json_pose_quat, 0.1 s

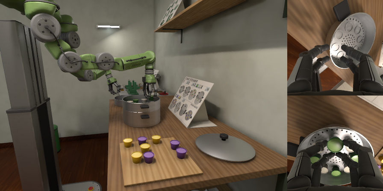R 602 15 1002, 0 -1 -100, 34 -94 1, 34, tips 18 -25 146, 18 26 147, -18 8 147, -18 -8 147. L 390 529 943, 35 -22 -91, 77 -48 42, 29, tips 18 23 146, 18 -23 146, -18 -23 146, -18 23 147. Base. Camera 365 -1035 1242, 18 96 -21, 98 -19 -2
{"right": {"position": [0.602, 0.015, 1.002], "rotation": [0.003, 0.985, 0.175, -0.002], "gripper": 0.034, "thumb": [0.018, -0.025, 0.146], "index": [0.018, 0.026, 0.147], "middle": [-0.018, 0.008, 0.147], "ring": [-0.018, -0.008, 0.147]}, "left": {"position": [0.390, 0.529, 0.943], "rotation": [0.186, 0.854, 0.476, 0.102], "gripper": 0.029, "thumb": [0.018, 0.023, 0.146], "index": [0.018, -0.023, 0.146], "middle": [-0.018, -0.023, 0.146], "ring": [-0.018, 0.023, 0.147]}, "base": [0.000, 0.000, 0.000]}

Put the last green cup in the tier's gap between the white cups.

{"right": {"position": [0.602, 0.014, 0.981], "rotation": [0.003, 0.985, 0.175, 0.000], "gripper": 0.019, "thumb": [0.018, -0.018, 0.144], "index": [0.018, 0.016, 0.144]}, "left": {"index": [0.018, -0.022, 0.146], "ring": [-0.018, 0.023, 0.146]}}
